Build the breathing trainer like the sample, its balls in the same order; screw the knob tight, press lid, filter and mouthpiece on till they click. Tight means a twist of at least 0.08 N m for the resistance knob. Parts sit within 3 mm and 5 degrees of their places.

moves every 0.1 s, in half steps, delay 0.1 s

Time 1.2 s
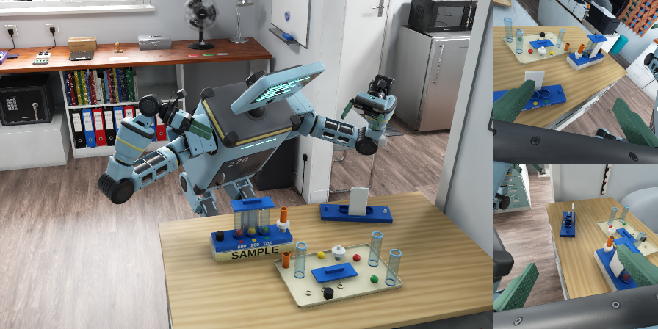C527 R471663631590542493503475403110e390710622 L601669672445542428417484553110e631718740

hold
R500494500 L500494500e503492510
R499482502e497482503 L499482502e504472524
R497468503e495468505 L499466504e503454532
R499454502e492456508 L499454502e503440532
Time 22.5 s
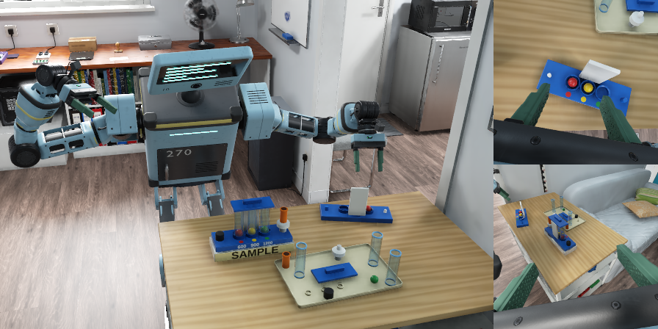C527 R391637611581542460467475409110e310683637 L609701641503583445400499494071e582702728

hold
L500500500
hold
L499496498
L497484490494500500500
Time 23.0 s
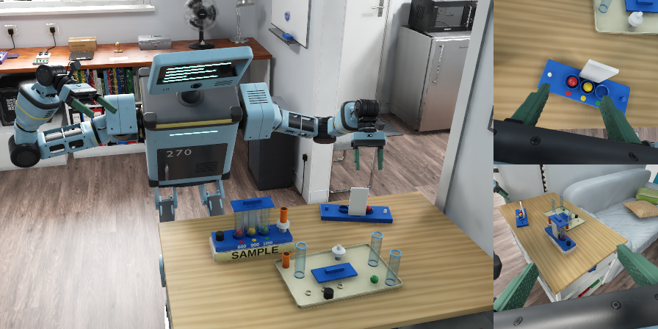C527 R391637611581542460467475409110e310683637 L609701641503583445400499494071e582701728

L495470481487498497500
L493460475483498498500
L493458475483498498500
L493466481487500499500
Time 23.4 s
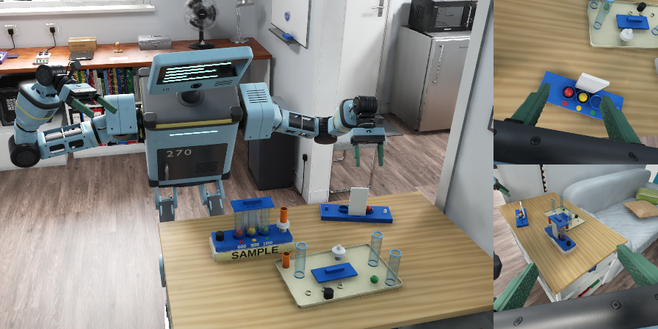C527 R391637611581542460467475409110e310683637 L608694637504577437400500493071e583701726

L495480489491500498500
L498492494
hold
hold
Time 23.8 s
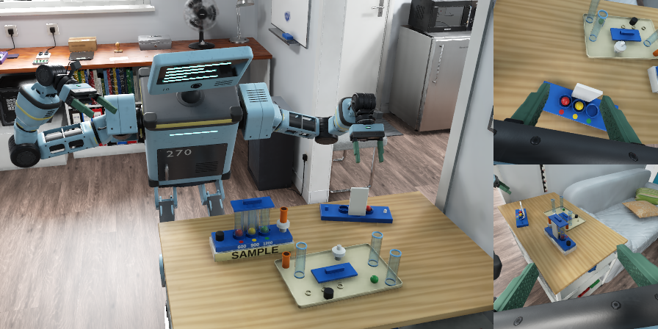C527 R391637611581542460467475409110e310683637 L607690634505574433400501493071e583701725

L500500500
B500500499
B500500492
B500500477
B500500461
B500500448
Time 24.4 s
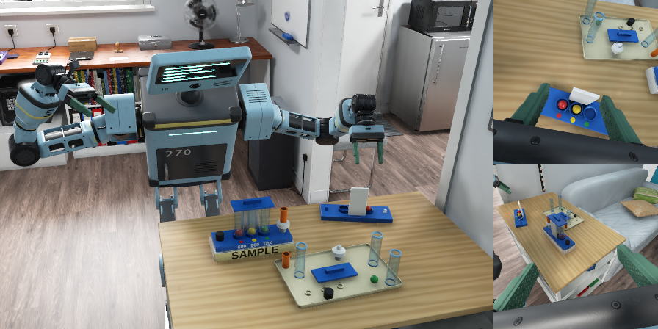C527 R387637613579542456463475410110e306683646 L604690627502574433400501498071e584701716

B500500438
B500500432
B500500430
B500500433
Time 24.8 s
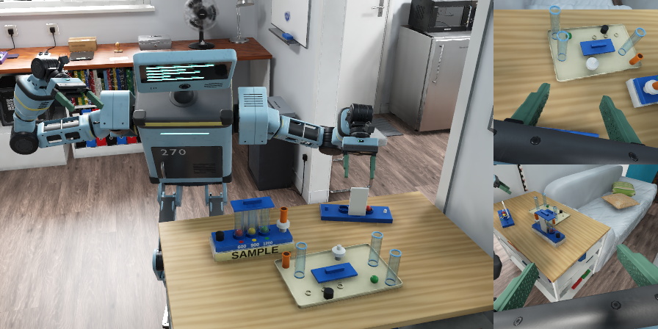C527 R371637626570542442447475419110e298683674 L587690598489574434401501517071e584700688

B500500440
B500500451
B500500464
B500500480
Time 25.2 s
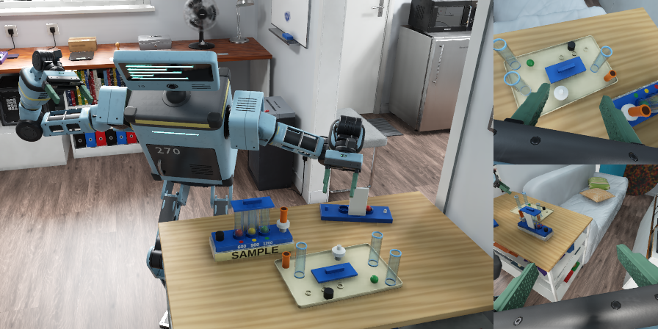C527 R360637638560542431435475428110e295683694 L568690577479574436405501532071e581700670

hold
hold
hold
hold
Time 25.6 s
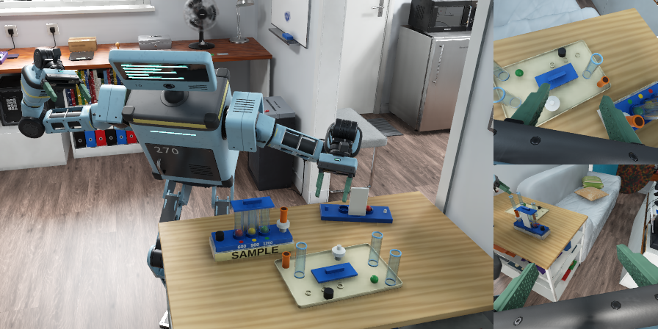C527 R358637641557542429432475431110e295683699 L564690573477574437406501535071e580700665

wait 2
L501502498500498500500
L504506493502496501500
L505510488503492503500e497504490
L508514483505488505500e495508483
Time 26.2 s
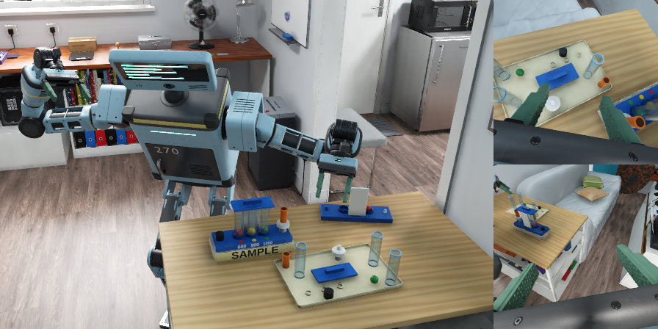C527 R358637641557542429432475431110e295683699 L564690572477574437406500534071e580700665

L511518478506484507500e495506481
L514522474508480506500e496502478
L514526469508478506500e495504474
L515528465510474506500e494504471
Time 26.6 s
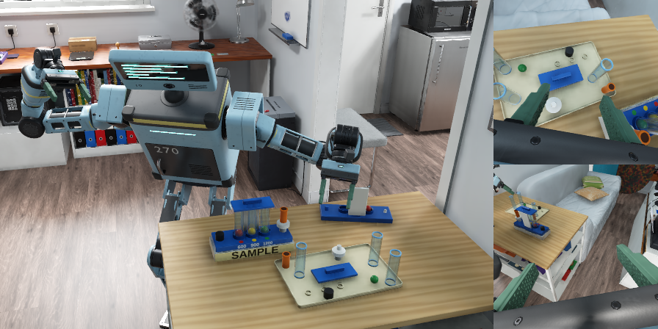C527 R358638641557542429432475431110e295683699 L567695567482577438402494521071e579702660

L517528462510472506500e491504467
L519528462510470506500e491502467
L521530461509468504500e491502465
L521530461509466502500e490500463
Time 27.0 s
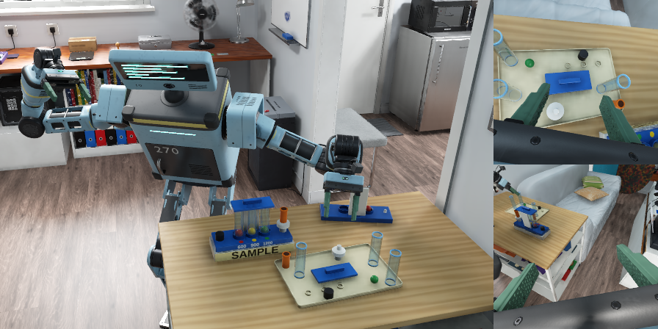C527 R358637641557542429432475431110e295683699 L570700559490580441401488502071e577702654

L522526459509464502500e490496461
L524524460508462500500e491490461
L525520462507462496500e490492463
L526516466505462495500e491490465
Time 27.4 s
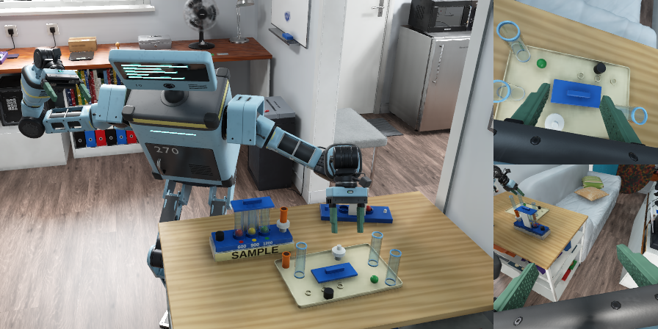C527 R358637641557542429432475431110e295683699 L576707551504584446404488474071e575701646

L529510469502462493500e491488467
L531506471500462492500
L532502475499464490500
L534498478497466488500e493482473
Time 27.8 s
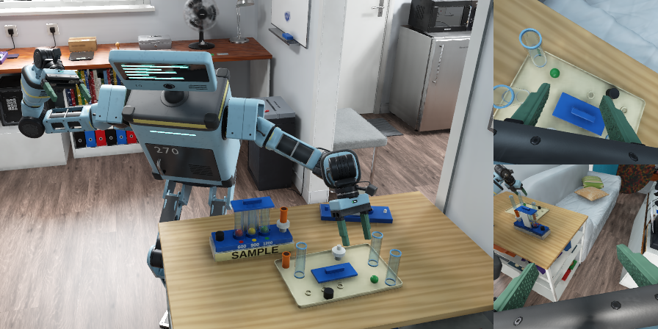C527 R358637641557542429432475431110e295683699 L582709544523585452415493447071e573698638

L534494480497466488500e494480477
L533488485494468487500e494482479
L530486488494472487500e495484483
L528486490495476489500e496484486
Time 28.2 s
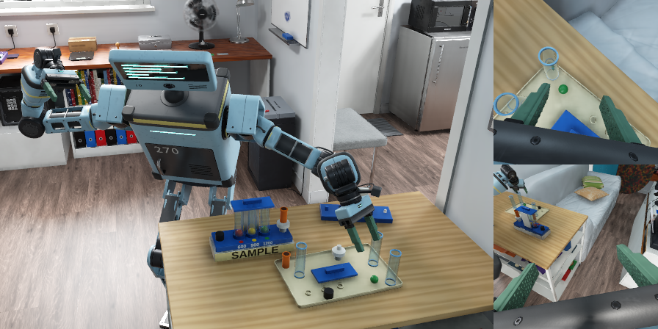C527 R358637641557542429432475431110e295683699 L590708539543580459433499426071e571694632

L527486493494480491500e497488488
L524486496494482491500e497490490
L518490497495486491500e498492492
L512492497496490495500e498492494
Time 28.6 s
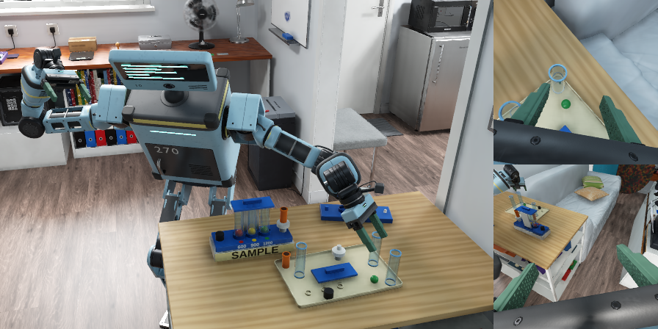C527 R358637641557542429432475431110e295683699 L595705538553576463444499417071e571692630

L508494498497494497500e499496496
L504498499499498498500e502494499
L500500500e500500500
hold
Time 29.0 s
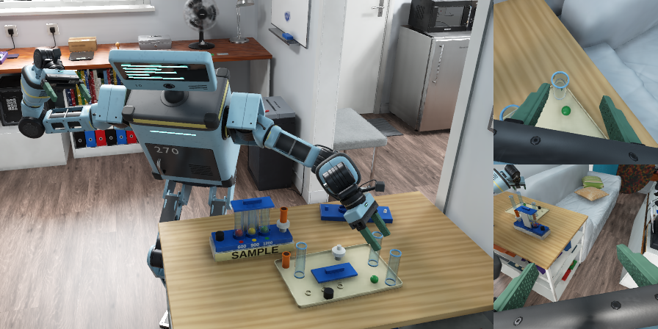C527 R358637641557542429432475431110e295683699 L597704538558574465448500415071e571691629

hold
L500528500500500500472
L501556502
L501574502
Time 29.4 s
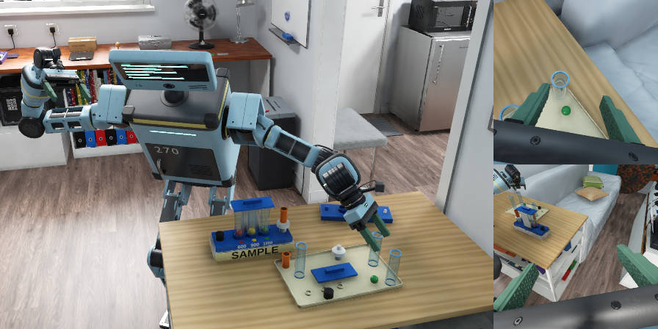C527 R358637641557542429432475431110e295683699 L597706538557574465448500415070e571691629

L500578500
L500584500
L500582500502500501500
L500574500
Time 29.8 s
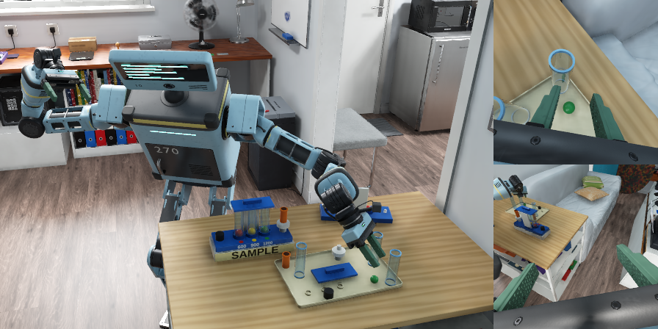C527 R358637641557542429432475431110e295683699 L597723538558574465448500415043e571696633

L500560500
L501546502
L501532502
L500516500
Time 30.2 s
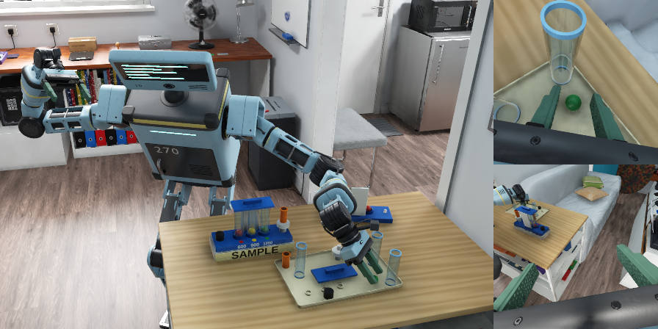C527 R358637641557542429432475431110e295683699 L597737538557575466448500415043e570701634

hold
hold
L498500501500500500475
hold
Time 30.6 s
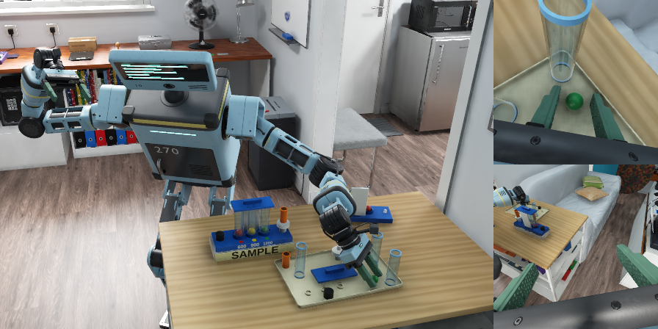C527 R358637641557542429432475431110e295683699 L597739538557575466448500415043e570701634

L500500500
hold
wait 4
L500492500
L499482502
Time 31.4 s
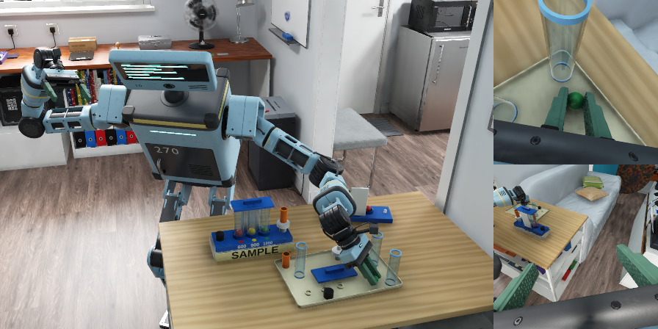C527 R358637641557542429432475431110e295683699 L597739538557575466448500415023e570701634

L492470515501498502500
L481460530501498504500
L465456555504496507500
L454460575507494511500
